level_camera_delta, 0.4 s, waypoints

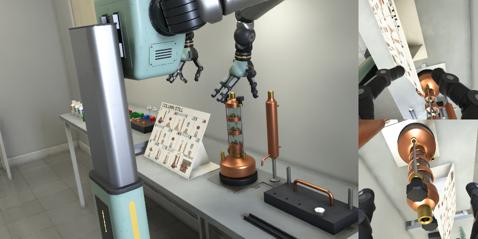R 201 309 1416, -11 98 18, -93 -4 -37, 125, tips 0 -71 147, 23 103 129, 0 72 147, -23 102 130. L 24 272 1737, 1 100 0, 97 -1 23, 35, tips 0 27 144, 23 -102 129, 0 -26 146, -23 -98 133. Base. Camera 674, -3 26 97, 99 11 0

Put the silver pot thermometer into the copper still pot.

R500495497500500500501t500500498i500500500m500498499r500500500 L500500500500500500501t500500500i500500500m500500500r500495495 B500500500
